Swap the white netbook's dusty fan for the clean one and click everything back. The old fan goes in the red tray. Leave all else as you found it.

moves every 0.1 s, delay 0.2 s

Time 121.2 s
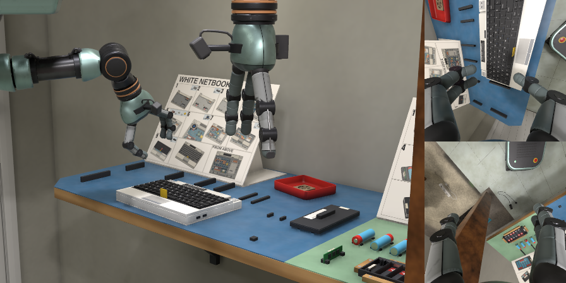C511 R513538462500600500480500598126t500425646i512574647m488574647e476426417 L468576621534588533436548439061t500539637i512462638m488462638e370525585

done
